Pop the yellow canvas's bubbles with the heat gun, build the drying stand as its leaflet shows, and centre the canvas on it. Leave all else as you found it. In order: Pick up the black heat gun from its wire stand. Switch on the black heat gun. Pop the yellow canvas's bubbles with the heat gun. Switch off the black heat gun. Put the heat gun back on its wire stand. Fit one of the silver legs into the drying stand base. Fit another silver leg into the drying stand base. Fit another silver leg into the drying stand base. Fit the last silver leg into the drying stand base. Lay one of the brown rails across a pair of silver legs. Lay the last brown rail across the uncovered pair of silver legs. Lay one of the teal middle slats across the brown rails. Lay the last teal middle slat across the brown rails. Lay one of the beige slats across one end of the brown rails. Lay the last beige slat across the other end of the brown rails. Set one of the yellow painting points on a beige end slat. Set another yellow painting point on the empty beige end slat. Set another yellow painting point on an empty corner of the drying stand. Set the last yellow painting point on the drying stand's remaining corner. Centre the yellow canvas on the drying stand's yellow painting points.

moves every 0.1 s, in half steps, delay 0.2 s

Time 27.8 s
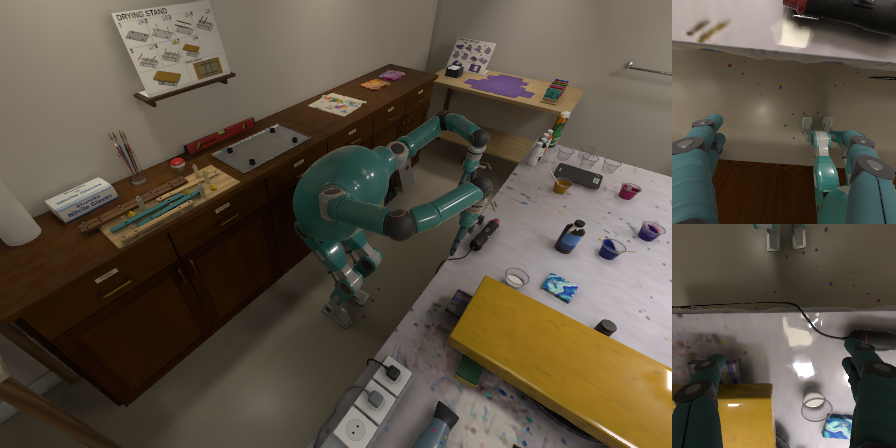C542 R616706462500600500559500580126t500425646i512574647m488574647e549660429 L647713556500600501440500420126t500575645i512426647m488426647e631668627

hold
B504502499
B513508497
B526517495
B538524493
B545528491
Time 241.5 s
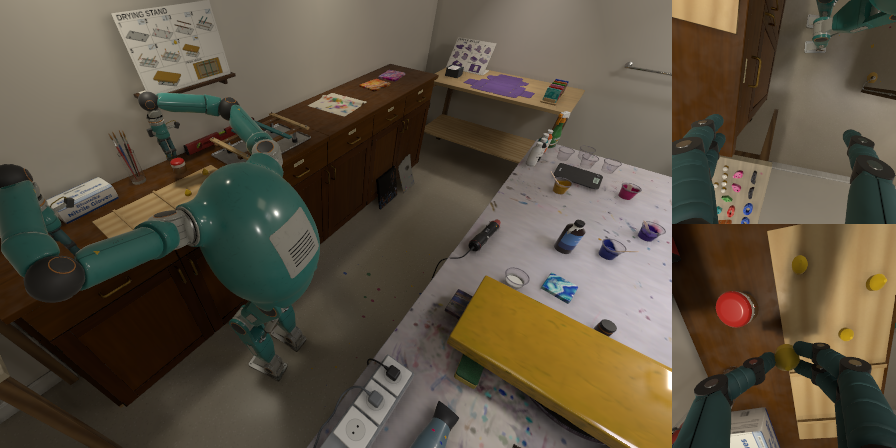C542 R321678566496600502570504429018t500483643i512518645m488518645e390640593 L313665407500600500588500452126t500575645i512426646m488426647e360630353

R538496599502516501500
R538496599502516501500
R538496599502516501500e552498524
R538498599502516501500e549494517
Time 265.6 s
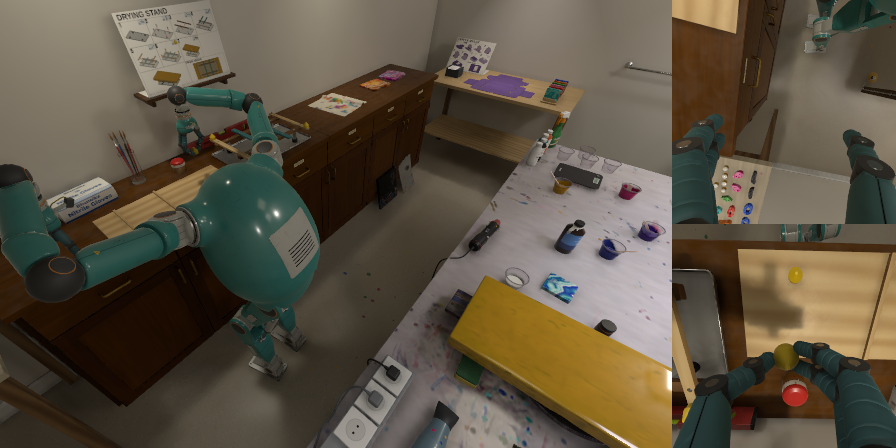C542 R347676572500600499444499417018t500483644i512518646m488517645e413641604 L313665407500600500588500452126t500575645i512426646m488426647e360630354

R523500601e551498509
R523500601
R523502601
R523500601
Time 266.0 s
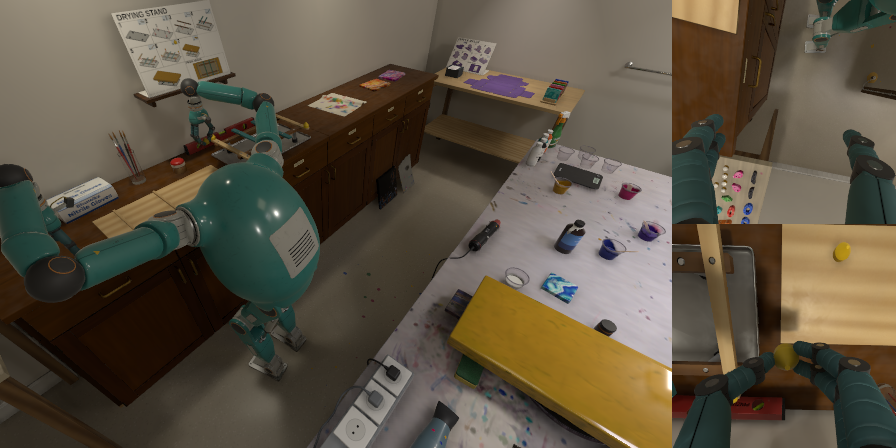C542 R352676594500600500443500417018t500483644i512518646m488517645e424641606 L313665407500600500588500452126t500575645i512426646m488426647e360630354

R523500601
R525500602
R523502599
R522502597
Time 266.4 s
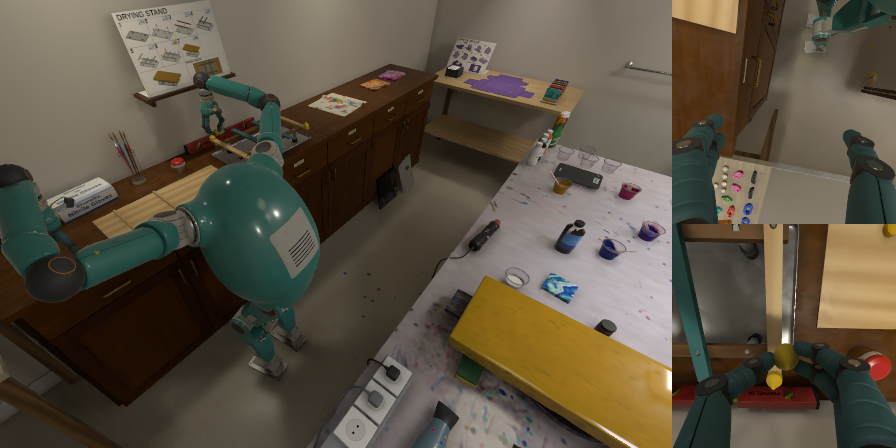C542 R358676620500600500443500417018t500483644i512518646m488517645e428643607 L313665407500600500588500452126t500575645i512426646m488426647e360630354

R519502584
R514500564e486494498
R507500535
hold
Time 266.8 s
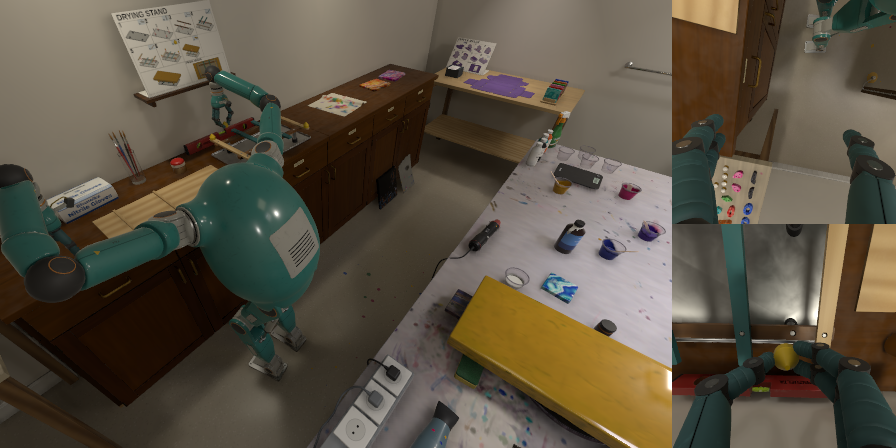C542 R362677637500600500444500417018t500483644i512518646m488517645e426643607 L313665407500600500588500452126t500575645i512426646m488426647e360630353

hold
R500500500500500500500
hold
hold
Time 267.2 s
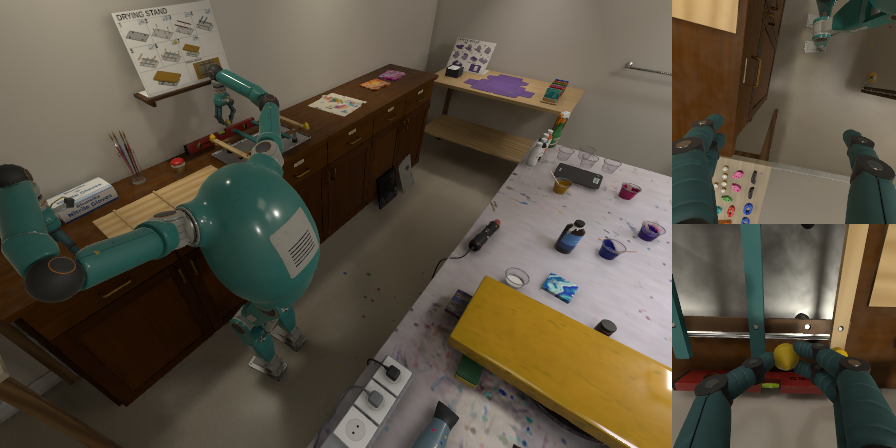C542 R363677640500600500444500417018t500483644i512518646m488517645e426643607 L313665407500600500588500452126t500575645i512426646m488426647e360630353

hold
B500498500
B499494500
R499500502 B498490500
Ri500480491 B498485500
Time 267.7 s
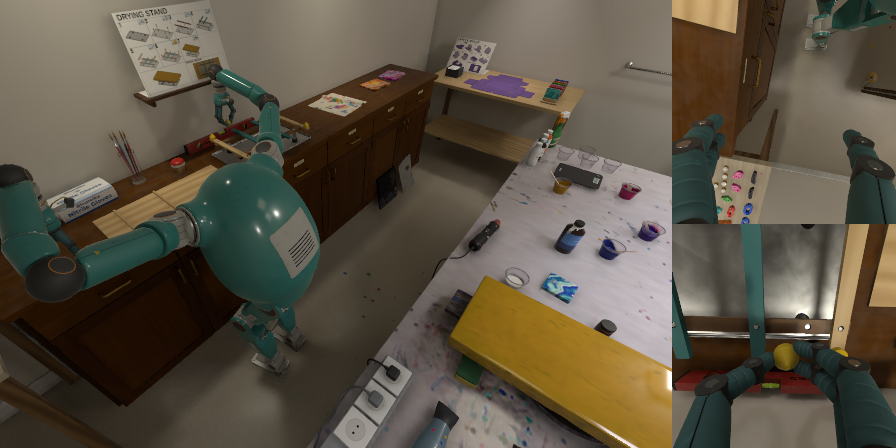C542 R363676640500600500444500417018t500483644i512518646m488517645e426643607 L313665407500600500588500452126t500575645i512426646m488426647e361630354

B497481500
B496478500
B496475500
B496472500
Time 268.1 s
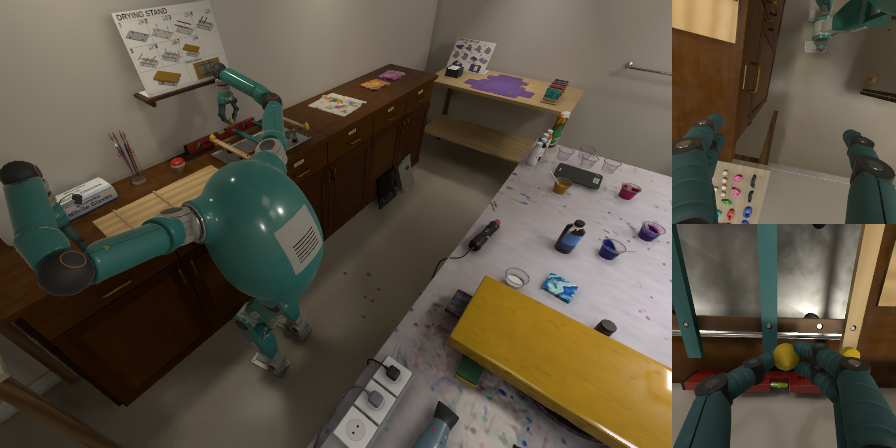C542 R367676646500600500444500417017t500483644i512518645m488517645e431643614 L317665413500600500588500452126t500575645i512426646m488426647e366630361

B495470500
B495468500
B495465500
B494464500
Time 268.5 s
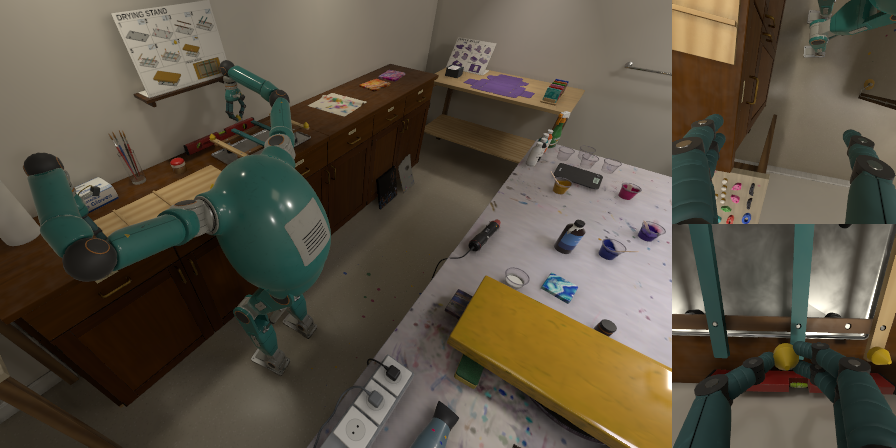C542 R375677656500600500444500417017t500483644i512518645m488517645e439643624 L325665423500600500588500452126t500575645i512426646m488426647e374630371

B494463500
B494462500
B494462500
B494463500
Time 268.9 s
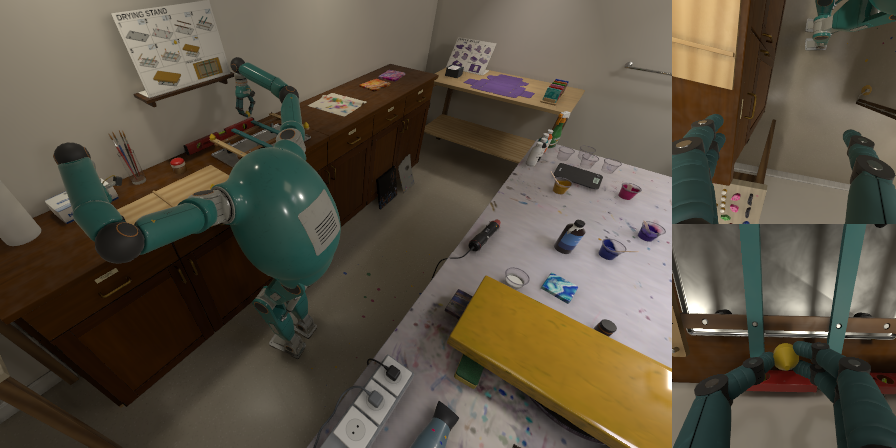C542 R385676669500600500444500417017t500483644i512518645m488517645e449643638 L335665436500600500588500452126t500575645i512426646m488426647e384630385

B494464500
B495466500
B495467500
B495469500
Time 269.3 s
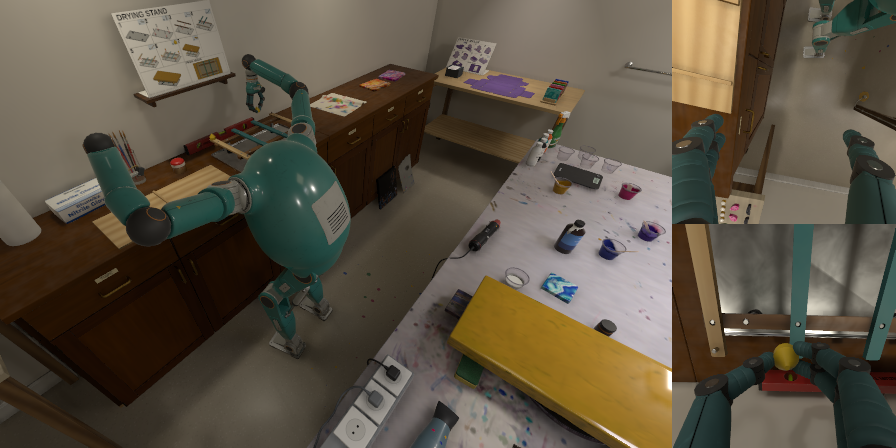C542 R396676684500600500444500417017t500483644i512518645m488517645e459643650 L347665451500600500588500452126t500575645i512426646m488426647e394630397

B495472500
B496475500
B497479500
B497482500
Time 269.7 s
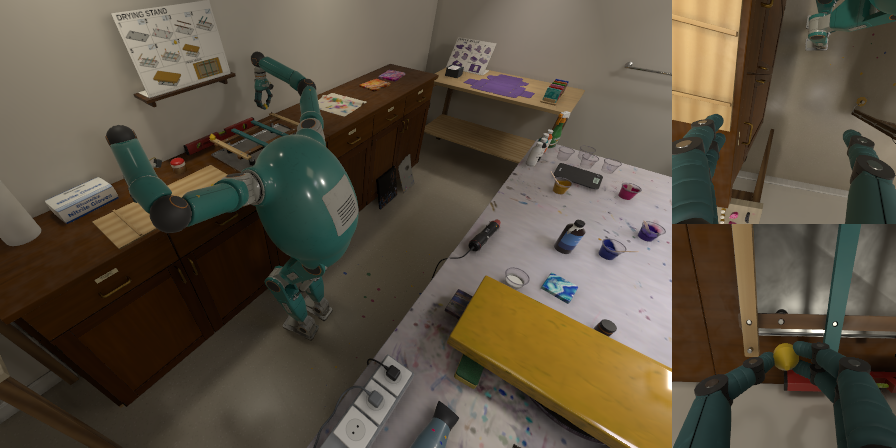C542 R403677693500600500444500417017t500483644i512518645m488517645e467643661 L354665460500600500588500452126t500575645i512426646m488426647e402630408

B498486500
B499490500
B499494500
Rt500521491
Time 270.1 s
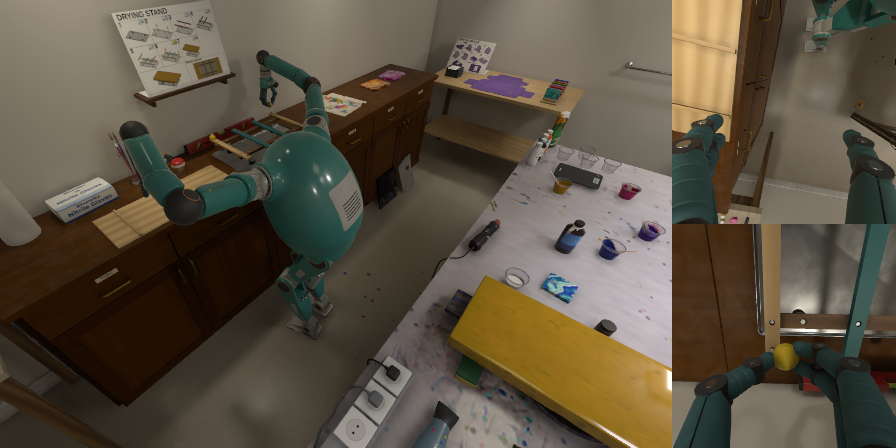C542 R408677699500600500444500417017t500483644i512518645m488517645e471643666 L358665466500600500588500452126t500575645i512426646m488426647e405630413

hold
hold
hold
hold
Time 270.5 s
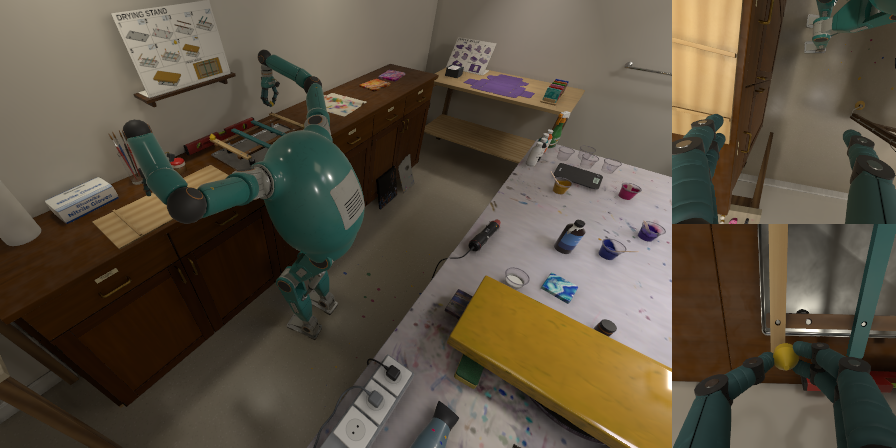C542 R408676699500600500444500417018t500482644i512517645m488516645e471643666 L358665466500600500588500452126t500575645i512426646m488426647e406630413

R500476500
R499458502
R494474513i500481493m500483493
R491504527
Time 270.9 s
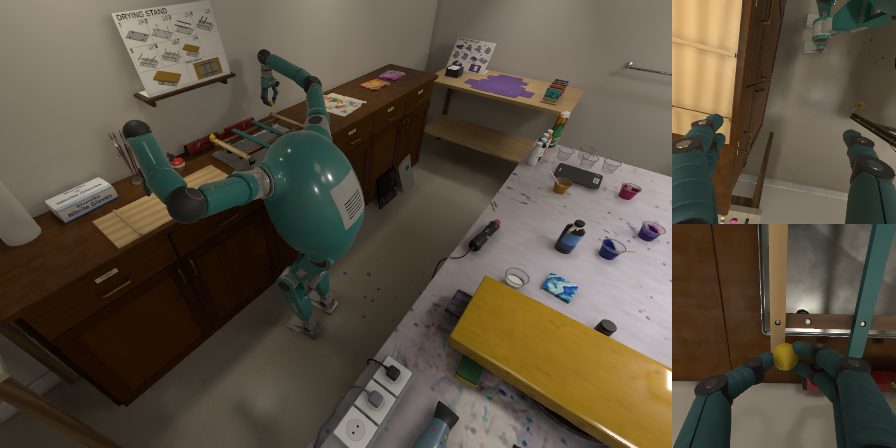C542 R408672700500600500444500417018t500482644i512517645m488516645e469641666 L359665466500600500588500452126t500575645i512426646m488426647e406630413

R489526526
R492536521
R497526510
Rt500520491i500482492
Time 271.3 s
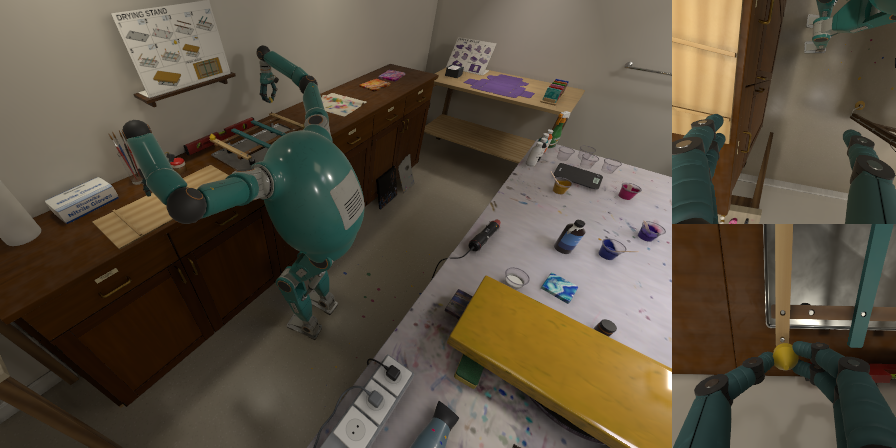C542 R406675704500600500444500417018t500482644i512517646m488516645e465643665 L358665467500600500588500452126t500575645i512426646m488426647e406630413

hold
hold
hold
hold
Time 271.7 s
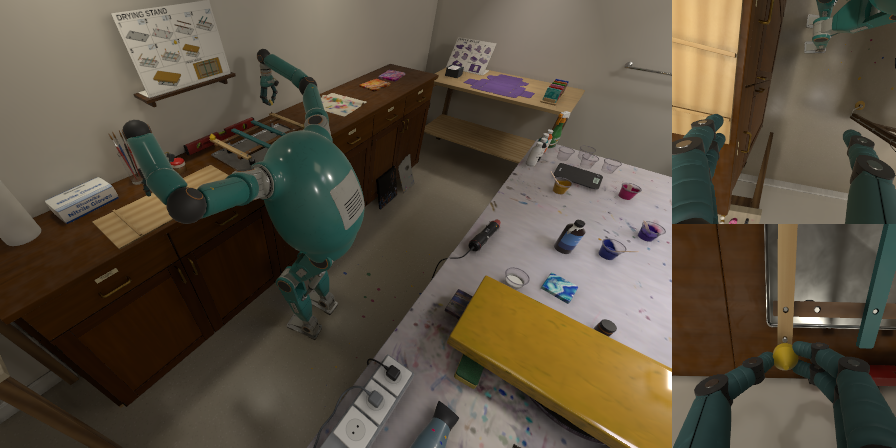C542 R406677705500600500444500417018t500482644i512517645m488516645e465643665 L358665466500600500588500452126t500575645i512426646m488426647e406630413

hold
R499526502494500498500
R499550502490500497500
R499550502
R500532500498500499500
R501516498
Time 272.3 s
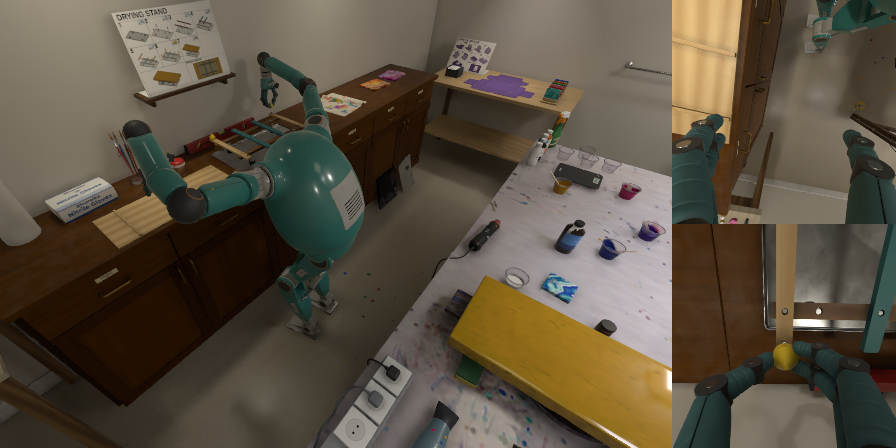C542 R406684705501600496444497417018t500482644i512517645m488516645e465646666 L358665466500600500588500452126t500575645i512426646m488426647e406630413

hold
hold
hold
hold
R502502501
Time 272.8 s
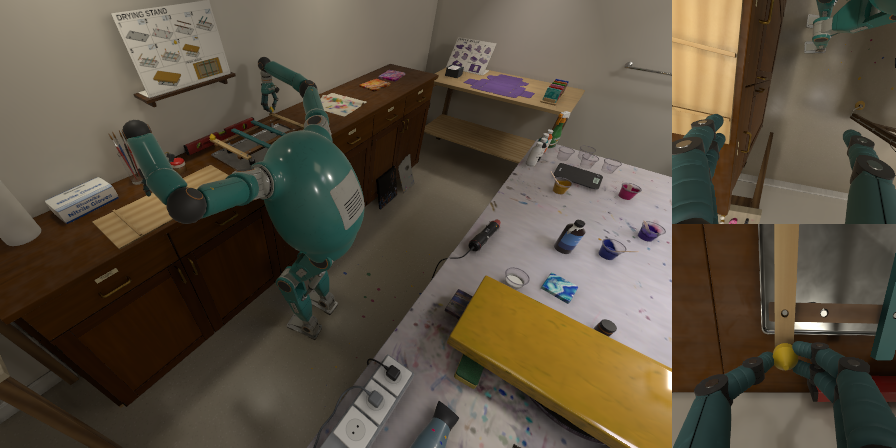C542 R406687705502600496444497417018t500482644i512517645m488516645e465647666 L358665466500600500588500452126t500575645i512426646m488426647e406630413

R502504501
R502508501
R500508500
R500506500
hold
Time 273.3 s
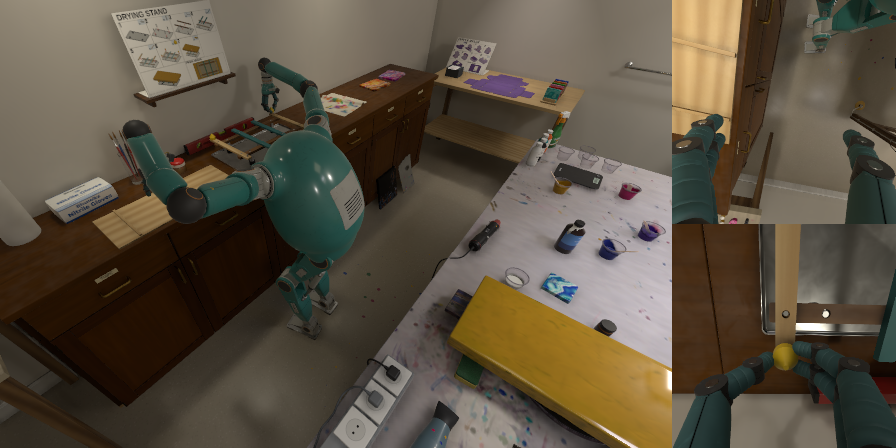C542 R407688705501600496444497417018t500482644i512517645m488516645e466648667 L358665466500600500588500452126t500575645i512426646m488426647e406630413

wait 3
Rt500511496i500491497m500492497
Rt500501500i500499500m500499500
Rt500499500i500501500m500501500
Rt500498500i500502500m500502500
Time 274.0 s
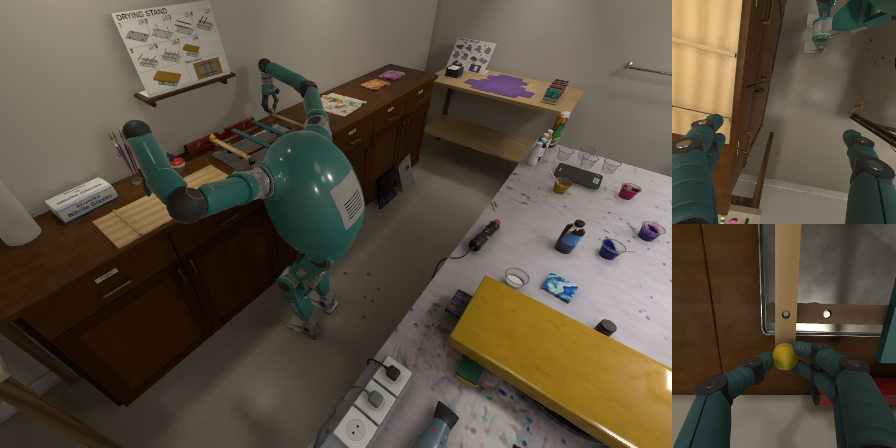C542 R407689705501600496444497417019t500482644i512517646m488516645e466648667 L358665466500600500588500452126t500575645i512426646m488426647e406630413

Rt500497500i500503500m500504500
Rt500494500i500507500m500508500
Rt500493500i500507500
Rt500495501m500506501
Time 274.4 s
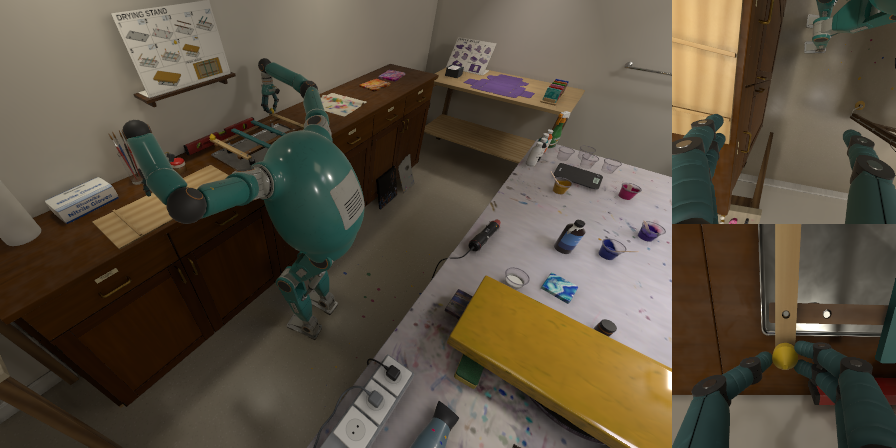C542 R407689705501600496444497417025t500478645i512520646m488520646e466648667 L358665466500600500588500452126t500575645i512426646m488426647e406630413

hold
hold
hold
Ri500500501
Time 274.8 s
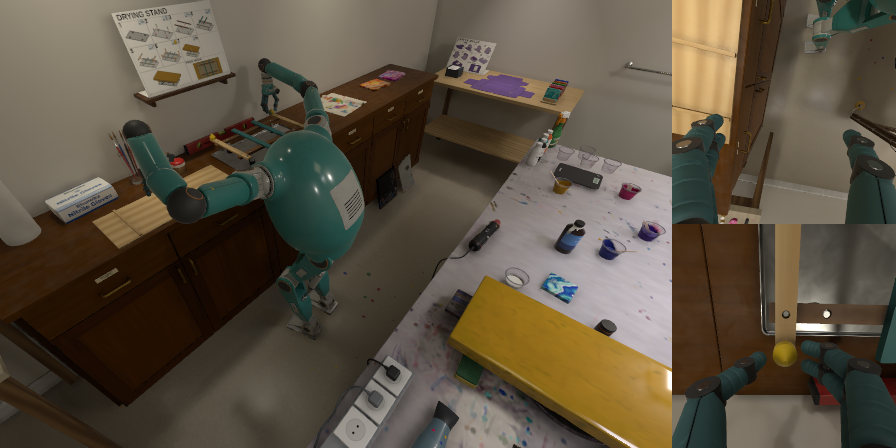C542 R407689705501600496444497417038t500472646i512527647m488527647e466648667 L358665466500600500588500452126t500575645i512426646m488426647e406630413

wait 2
R501484498
R501456498
R493442480
R483448446e506476493
R478466420e517482498
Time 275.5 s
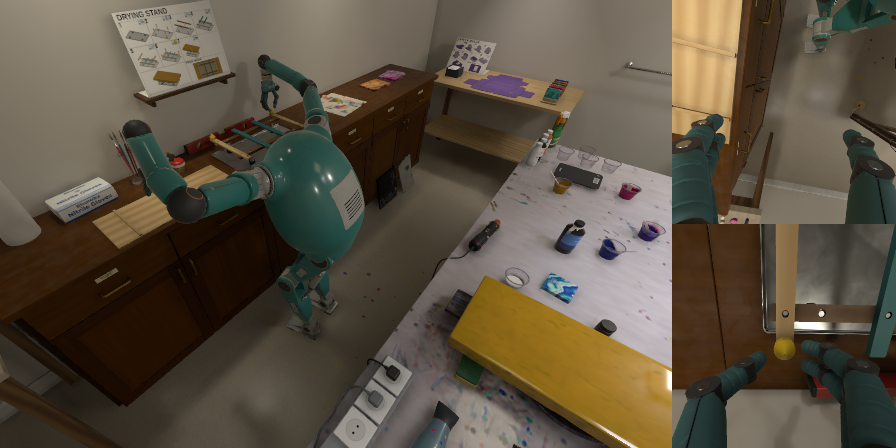C542 R406681703501600495444497417038t500472646i512527647m488527647e465645666 L358665467500600500588500452126t500575645i512426646m488426647e406630413

R475484407
R473496400500500500500
R473500400
R473502398
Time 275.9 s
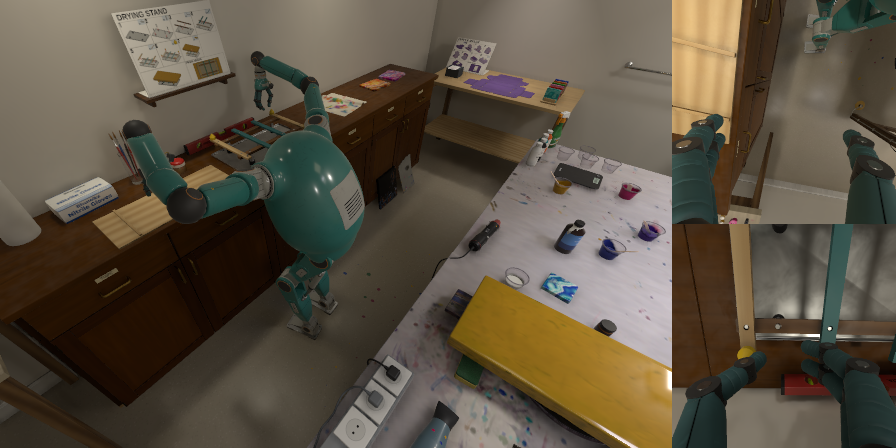C542 R401676683501600497444498417038t500472646i512527647m488527647e468643666 L359665466500600500588500452126t500575645i512426646m488426647e406630413

R471502397500500500500
R471502399e479496494
R471502399e471494492
R473502400499500502500e467496491
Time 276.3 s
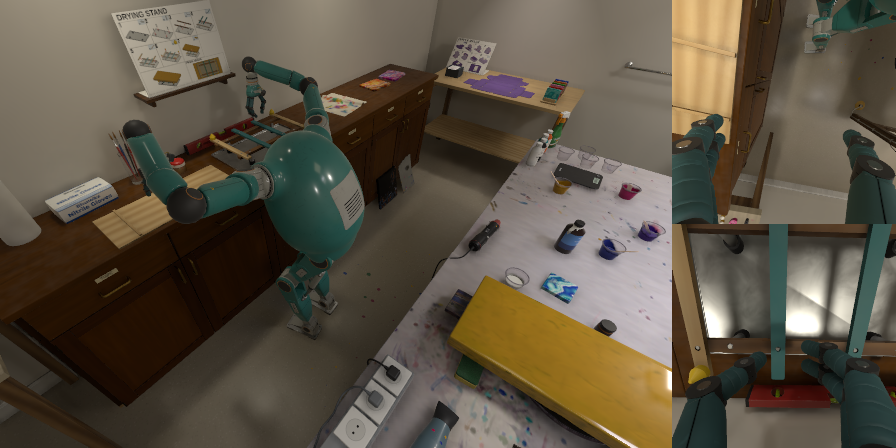C542 R394676661501600497444499417038t500472646i512527647m488527647e464643665 L358665466500600500588500452126t500575645i512426646m488426647e406630413

R471502397e460494487
R473500400e453490483
R473500400e452478477
R471500399500500500500e449478474
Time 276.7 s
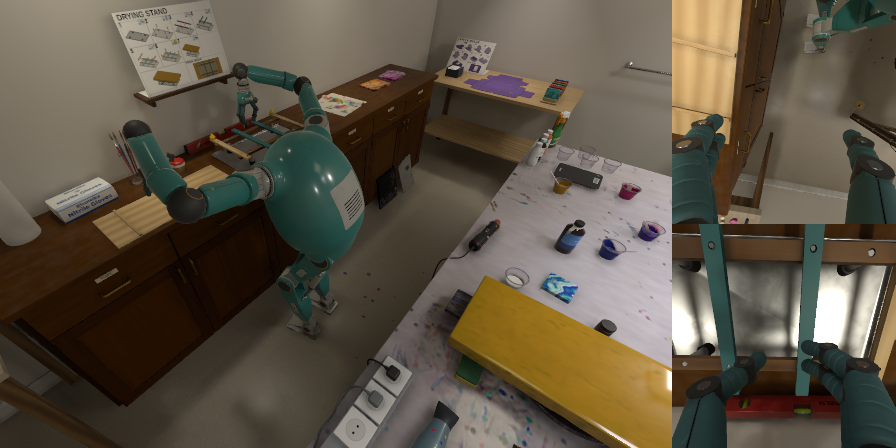C542 R388677636501600498444499417038t500472646i512527647m488527647e456641662 L358665466500600500588500452126t500575645i512426646m488426647e406630413

R471502397e440486470
R471502399
R473500400499500502500
R473500400
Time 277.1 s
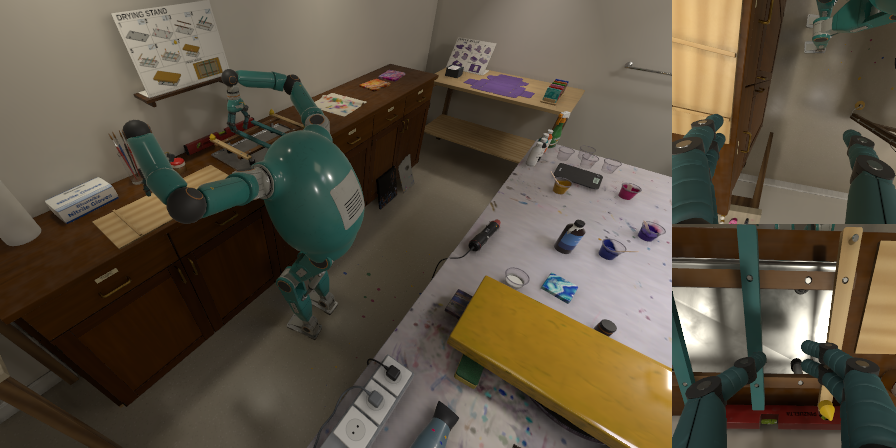C542 R381677613501600498444499417038t500472646i512527647m488527647e443638656 L358665466500600500588500452126t500575645i512426646m488426647e406630413

R473502400
R471502399500500500500e434488443
R471502397e438486438
R471500397e439488432
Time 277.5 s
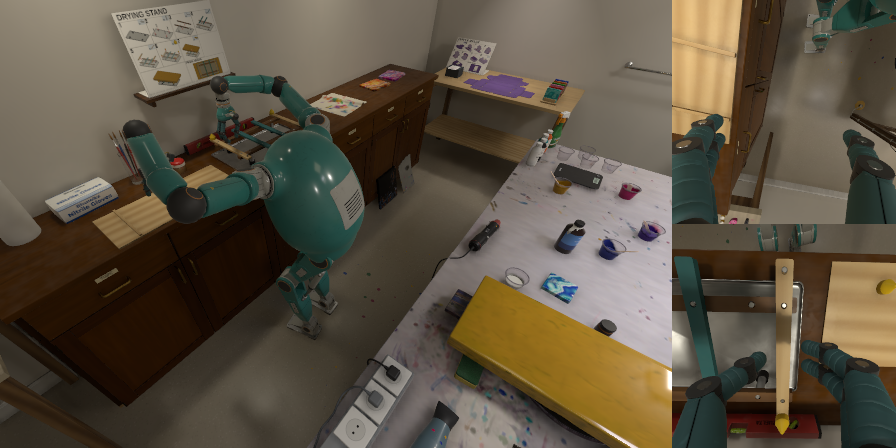C542 R375677591501600499443500418038t500472646i512527647m488527647e428636645 L358665467500600500588500452126t500575645i512426646m488426647e406630413

R473500400501500502500e445490427
R473500400e448490422
R473502400e452490417
R472508402
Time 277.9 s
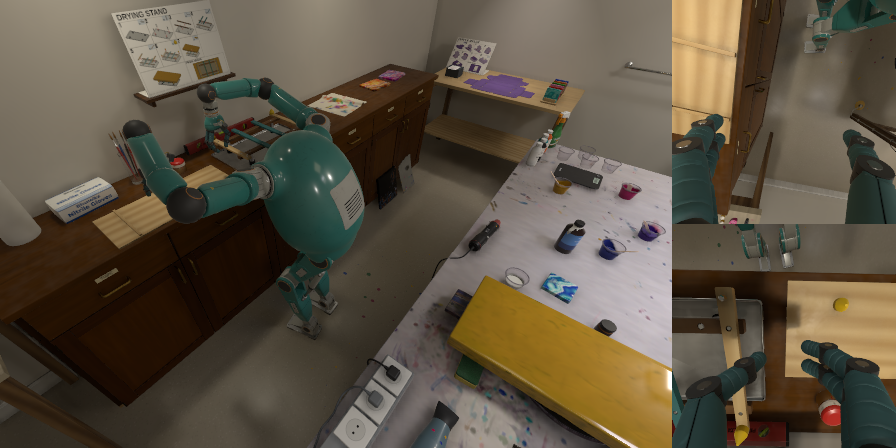C542 R370677571500600500443500418038t500472646i512527647m488527647e416633629 L358665467500600500588500452126t500575645i512426646m488426647e406630413

R473520406
R479548424500500500500
R486576451
R491586471e483540485
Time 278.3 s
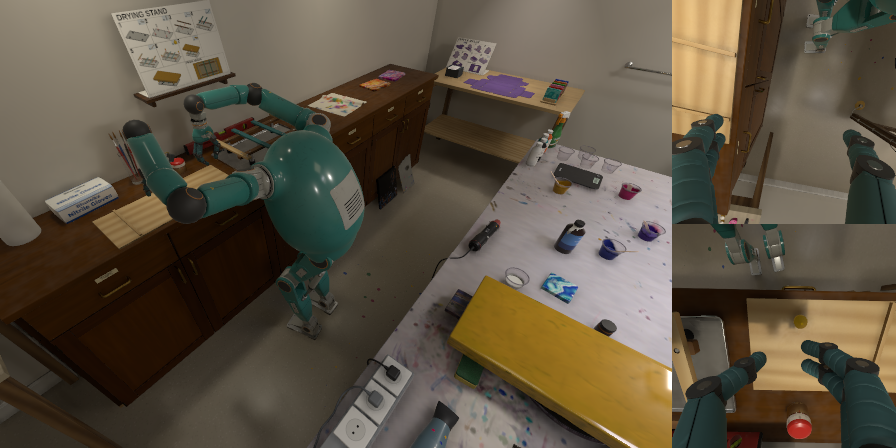C542 R364683551501600500443501417038t500472646i512527647m488527647e407635612 L358665466500600500588500452126t500575645i512426646m488426647e406630413

R495576480e488534491
R497550487
R500520494
R500506500
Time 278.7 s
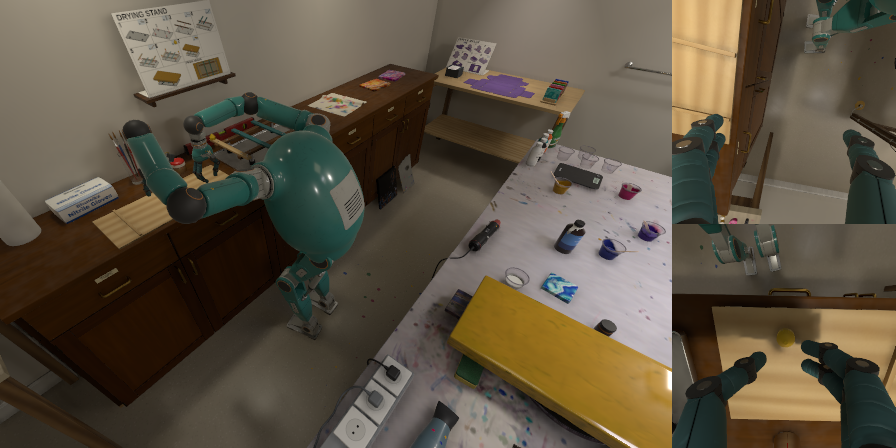C542 R363699546500600500443500418038t500472646i512527647m488527647e404643609 L358665466500600500588500452126t500575645i512426646m488426647e406630413

hold
hold
hold
R504522501
R508546502
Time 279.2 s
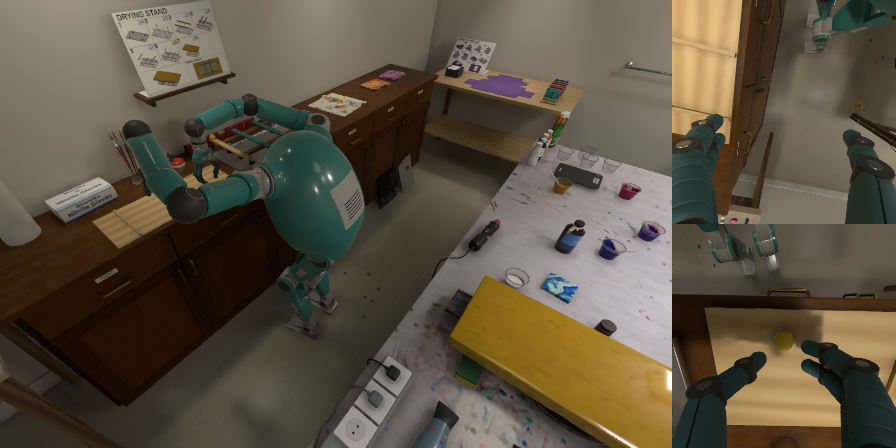C542 R363700546500600500443500418038t500472646i512527647m488527647e404643609 L358665466500600500588500452126t500575645i512426646m488426647e406630413

R506550502
R502540501
R501524498
hold
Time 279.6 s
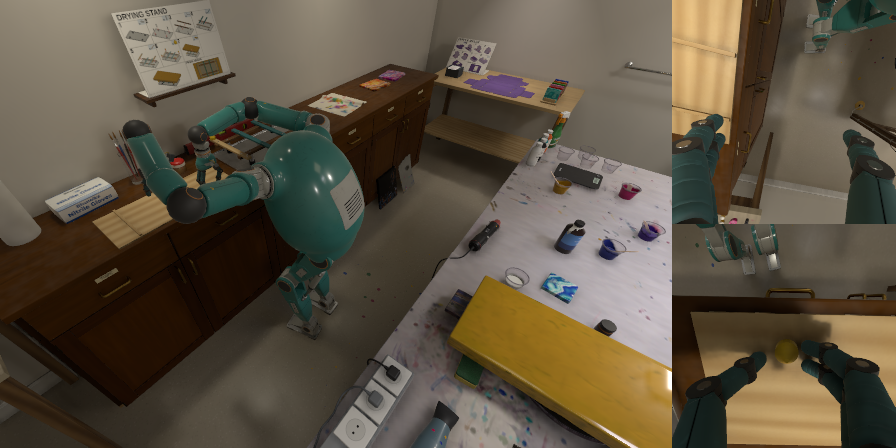C542 R364709546500600500443500418038t500472646i512527647m488527647e403649610 L358665467500600500588500452126t500575645i512426646m488426647e406630413

Ri500501500
hold
Rt500505500i500496500m500496500
Rt500509500i500492500m500492500
Rt500511497i500492498m500492498
Rt500522492i500484495m500484495
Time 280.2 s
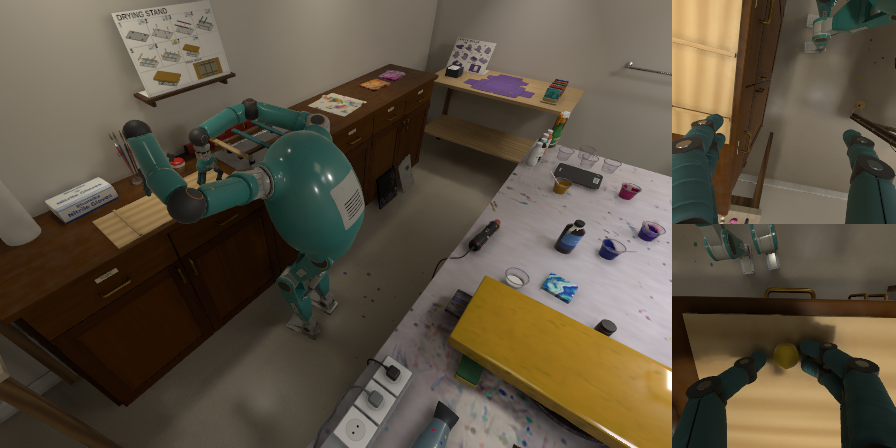C542 R364709546500600500443500418032t500474646i512523647m488524647e403649610 L359665466500600500588500452126t500575645i512426646m488426647e406630413

Rt500528487i500479492m500479492
Rt500523489
Rt500522490
hold
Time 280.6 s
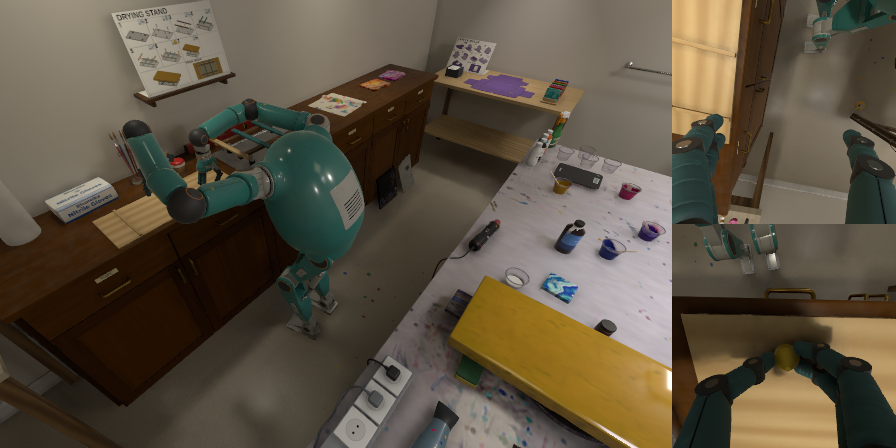C542 R364710546500600500444500417018t500483644i512518645m488518645e403649610 L359665466500600500588500452126t500575645i512426646m488426647e406630413

Rm500481493
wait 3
R499496502
R499474502
R500446500
R499426498e508454494
R500420500
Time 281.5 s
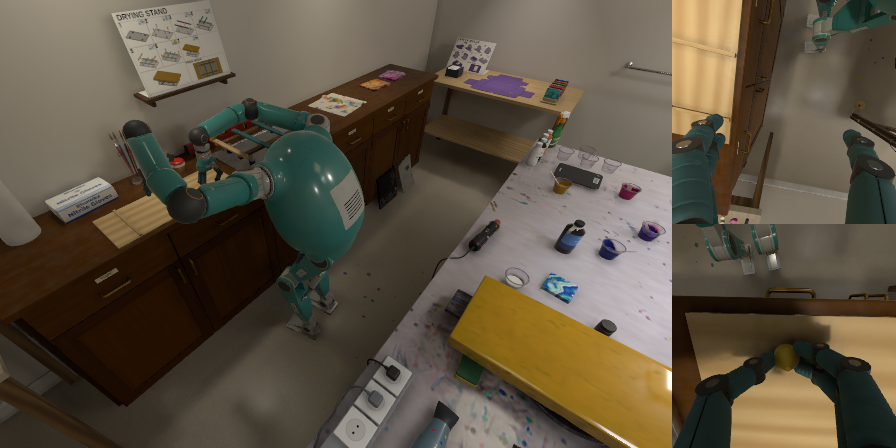C542 R364706546500600500443500418017t500483644i512517645m488518645e404646610 L358665467500600500588500452126t500575645i512426646m488426647e406630413

R503418503
R510420511
R528440534
R549462558
